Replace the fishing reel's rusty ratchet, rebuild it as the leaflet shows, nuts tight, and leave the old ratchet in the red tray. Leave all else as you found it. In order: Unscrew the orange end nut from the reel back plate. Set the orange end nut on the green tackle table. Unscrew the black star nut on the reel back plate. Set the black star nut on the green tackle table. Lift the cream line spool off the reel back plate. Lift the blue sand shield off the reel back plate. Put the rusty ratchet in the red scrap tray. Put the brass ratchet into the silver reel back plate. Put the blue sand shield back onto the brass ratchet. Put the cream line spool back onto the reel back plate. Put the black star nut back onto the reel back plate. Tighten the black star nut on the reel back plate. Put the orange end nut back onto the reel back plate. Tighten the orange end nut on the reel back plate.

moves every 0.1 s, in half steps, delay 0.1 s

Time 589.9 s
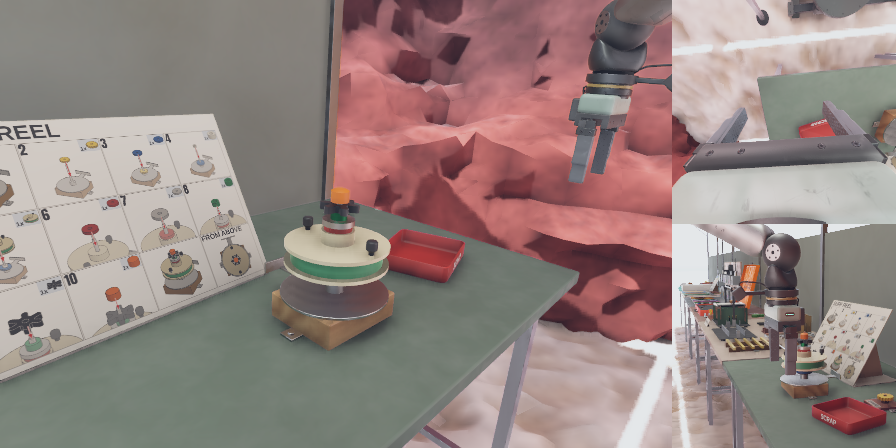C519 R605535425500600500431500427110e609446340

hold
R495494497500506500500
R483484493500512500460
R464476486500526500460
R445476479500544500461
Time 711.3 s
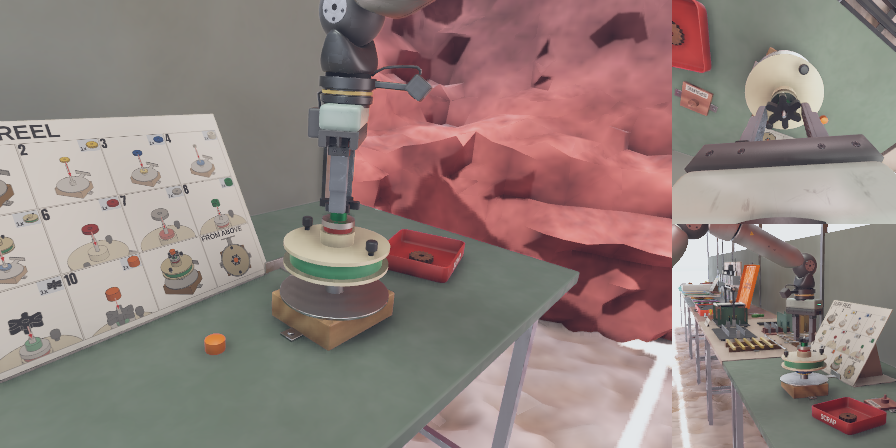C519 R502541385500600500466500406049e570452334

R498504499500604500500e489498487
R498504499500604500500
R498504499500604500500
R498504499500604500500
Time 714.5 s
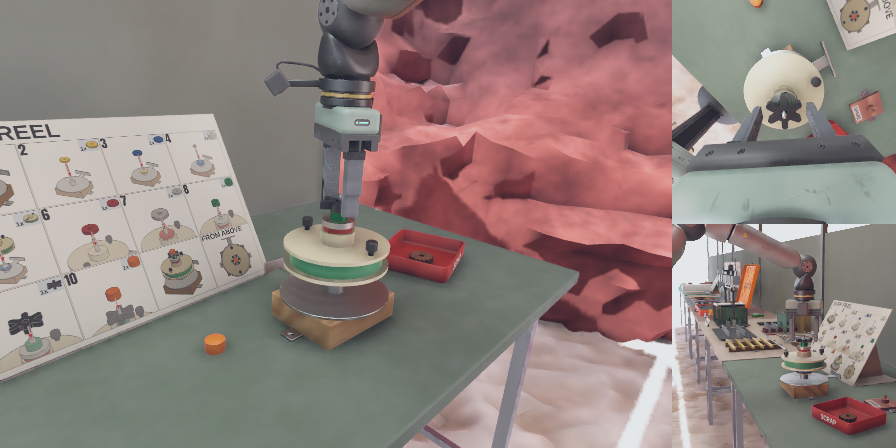C519 R502542385500600500447500585063e560452323

R500500500500392500500
R500500500500392500500e523500525
R500500500500390500500
R502500501500392500500
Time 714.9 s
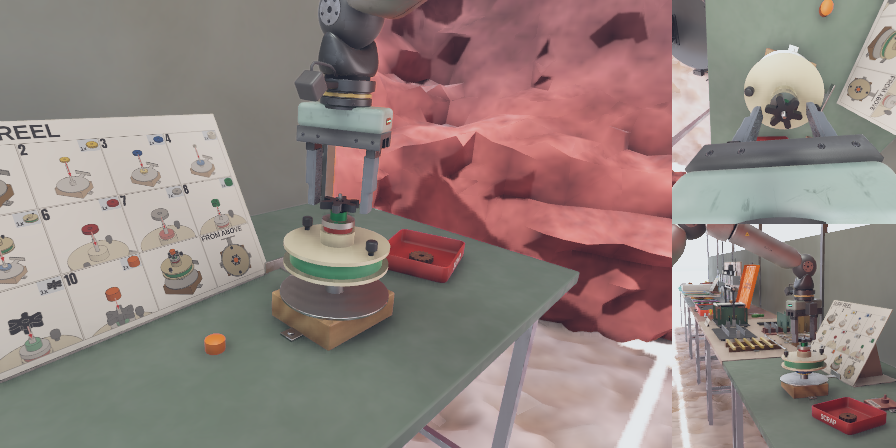C519 R502542385500600500401500517063e565452328

R500500500500392500500
R500500500500392500500
R500500500501392498500
R500500500501392498500
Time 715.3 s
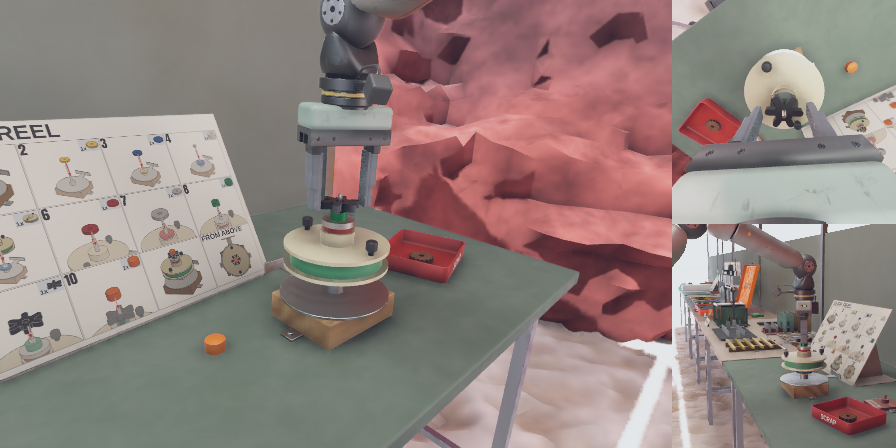C519 R502542385500600501421500439063e568452332

R500500500498392499500
R500500500498392499500
R500500500500390500500
R500500500500392500500
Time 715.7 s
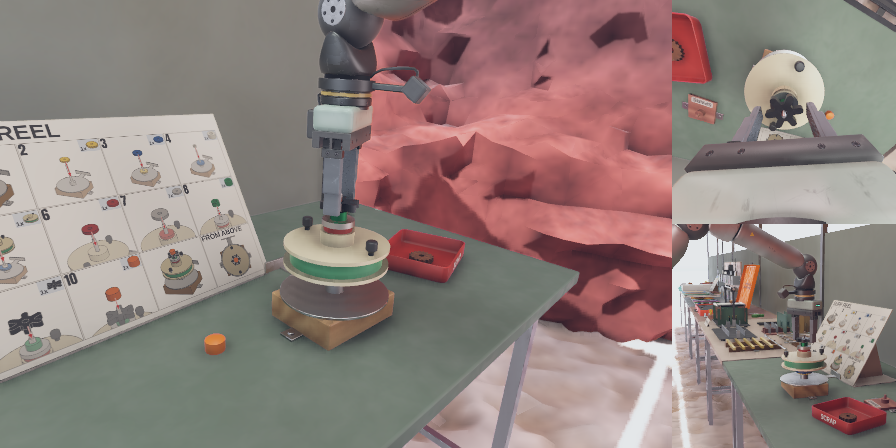C519 R502542385500600500493500400063e572453336

R500500500500392500500
R500500500500392500500
R500500500500392500500
R500500500500390500500
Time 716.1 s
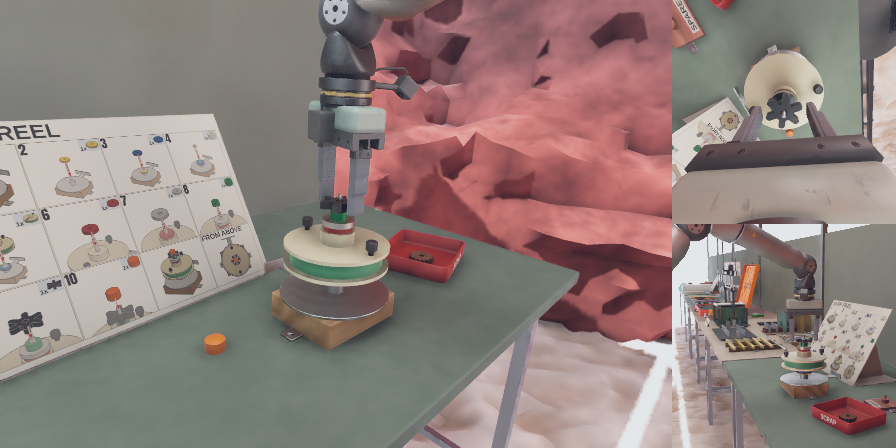C519 R502542385500600500569500428063e575454341

R500500500500390500500
R500500500500392500500e521512528
R500500500500392500500
R500500500500392500500
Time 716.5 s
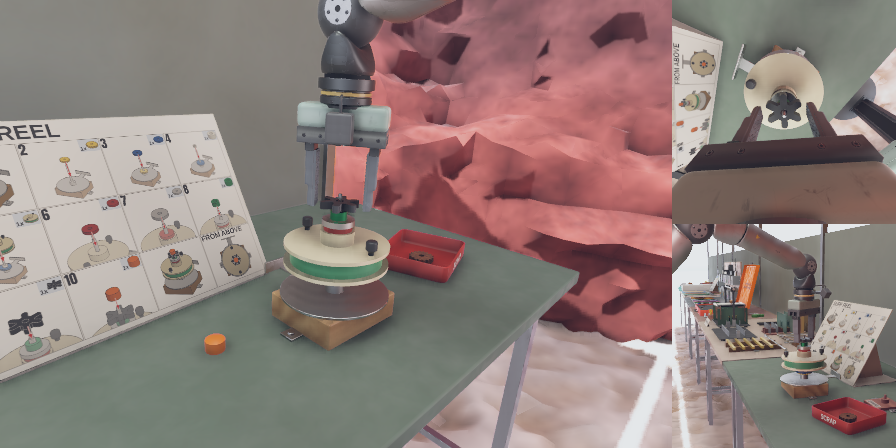C519 R502542386500600500600500503063e579457346

R498500499500392500500
R500500500500392500500
R502500501500416500500
R500500500500462500500
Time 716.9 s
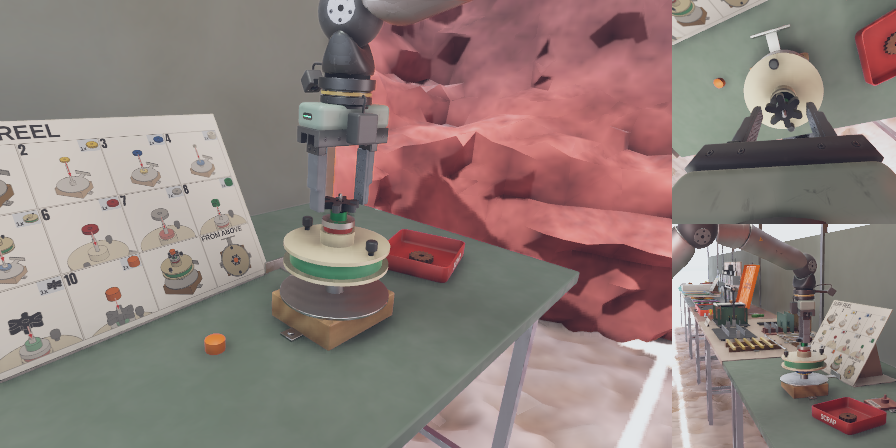C519 R502541386500600500570500572063e583459351

R498500499500492500500
R500500500
hold
R500500500500500500460
R500500500500500500460
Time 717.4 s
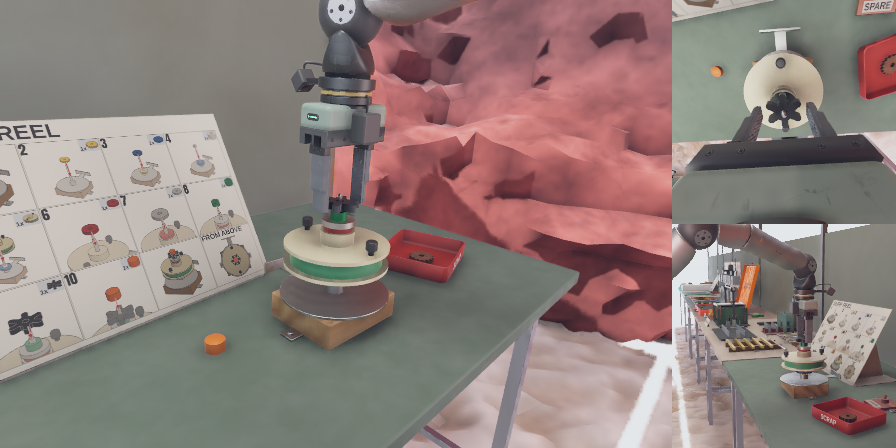C519 R502541386500600500567500574057e583460351

R500500500500500500490
R500500500500500500490
R500500500500526500490
R500500500500570500500
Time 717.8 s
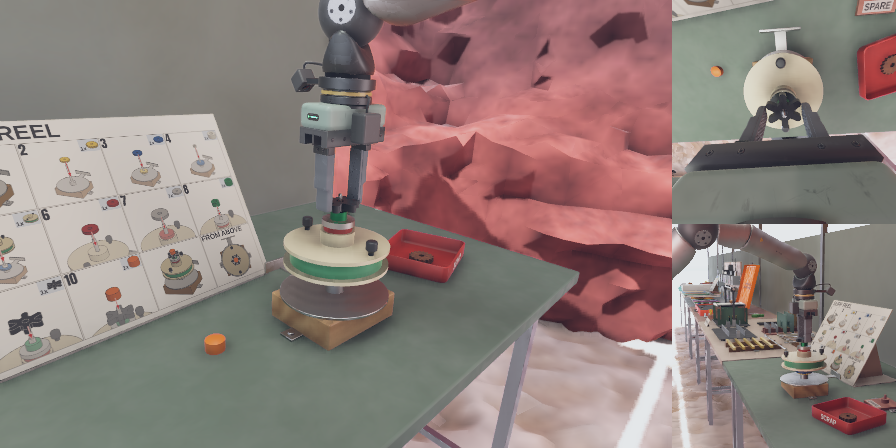C519 R502541386500600500573500569049e582459351

R500500500500598500500
R500500500500608500500
R500500500500608500500
R500500500500608500500
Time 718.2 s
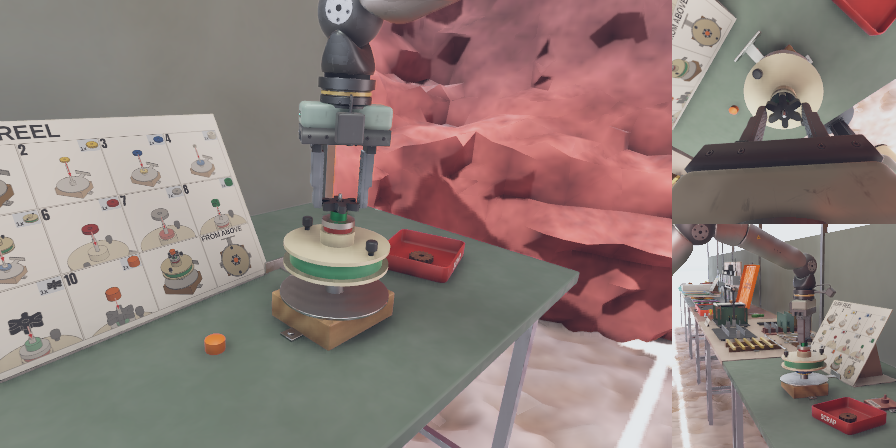C519 R502541386500600500600500496049e579456346

R500500500500610500500
R500500500500610500500
R500500500500608500500
R500500500500608500500
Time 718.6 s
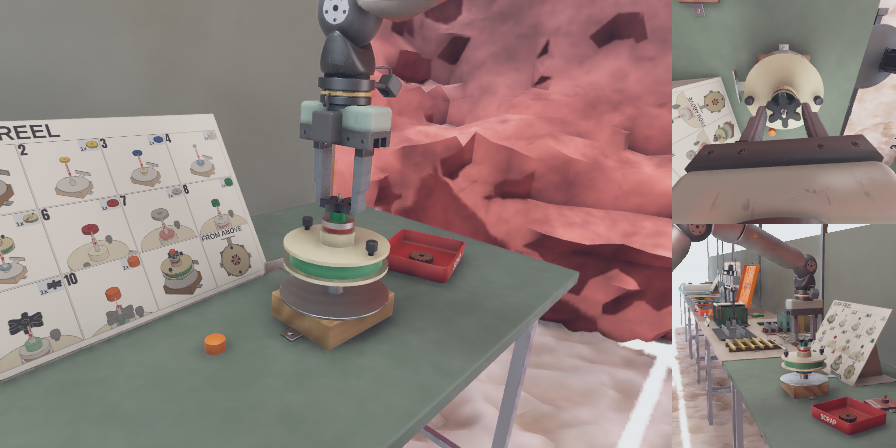C519 R502542385500600500564500423049e575454340

R500500500500608500500
R500500500500608500500e488494484
R500500500502608501500
R500500500502610501500
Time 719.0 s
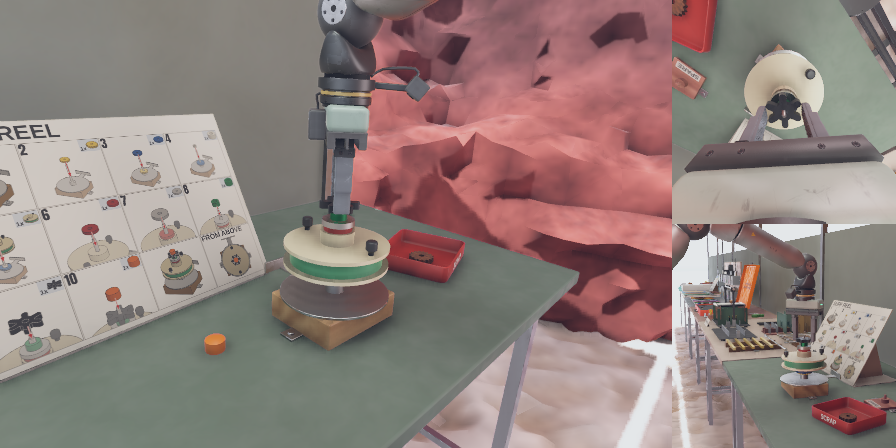C519 R502542385500600500486500401049e571453336

R500500500500610500500
R500500500502608501500
R500500500502608501500
R500500500500608500500
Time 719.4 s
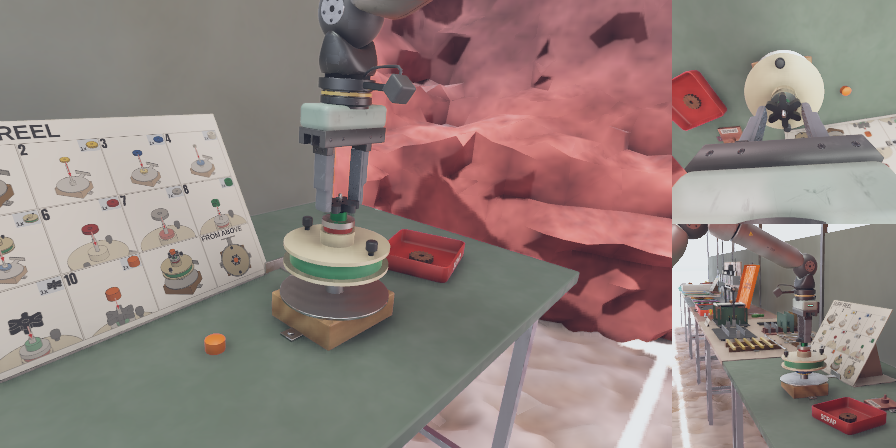C519 R502542385500600500417500444049e568452332

R500500500500608500500
R500500500501610498500
R500500500501610498500
R500500500501608498500
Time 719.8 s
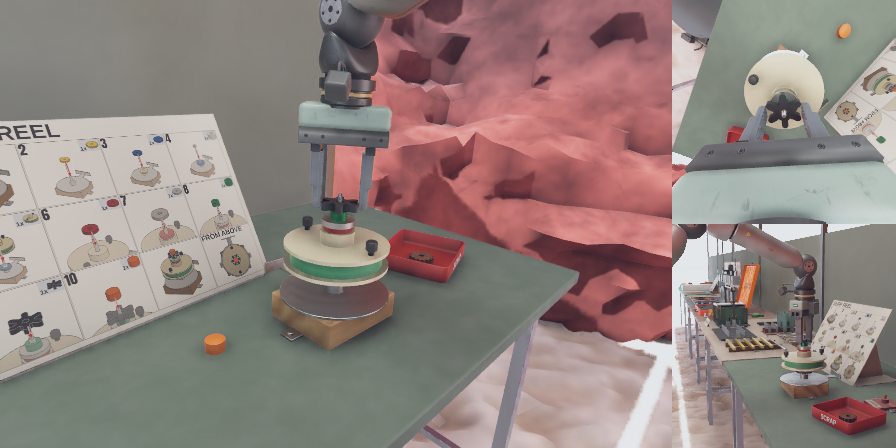C519 R502542385500600500403500525049e564452327

R500500500501608498500
R500500500501608498500
R500500500500608500500
R500500500500610500500
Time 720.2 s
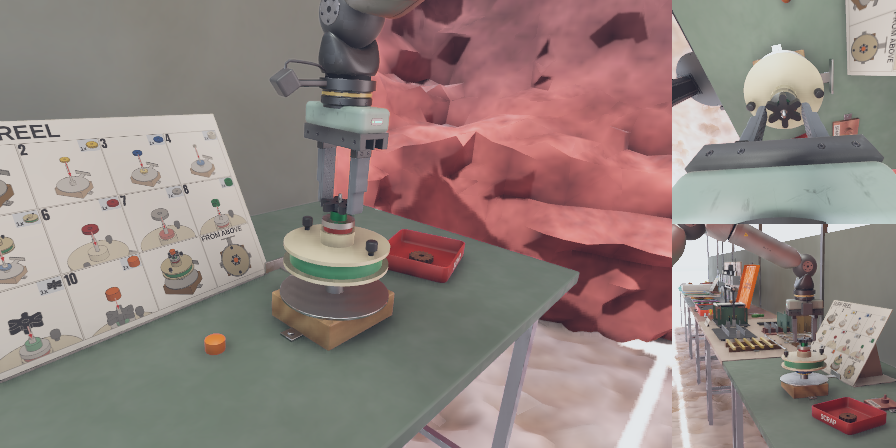C519 R502542385500600500453500588049e560452323

R500500500500610500500
R500500500500608500500e485506486
R500500500500608500500
R500500500500608500500
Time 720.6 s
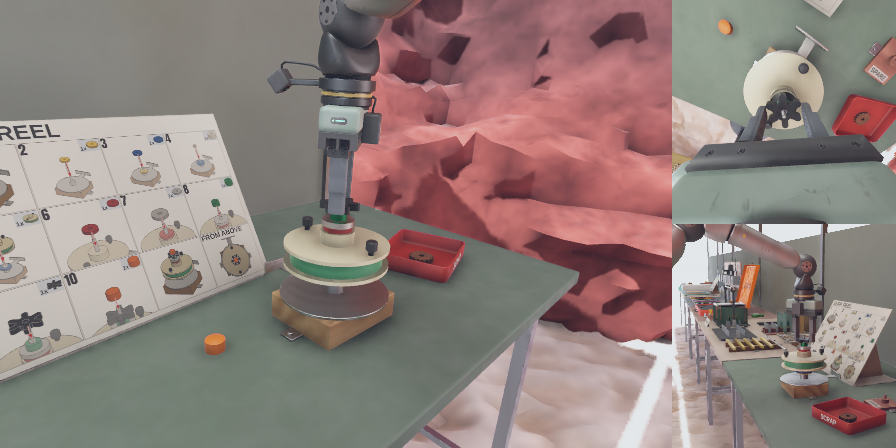C519 R502542386500600500534500594049e556453319

R500500500500584500500
R500500500500540500500
hold
hold
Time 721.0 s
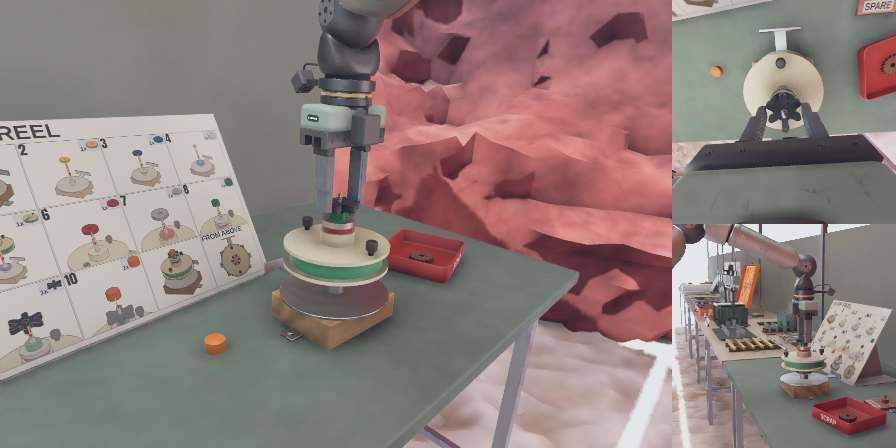C519 R502542386500600500567500574049e554454317

R500500500500500500514
hold
hold
hold
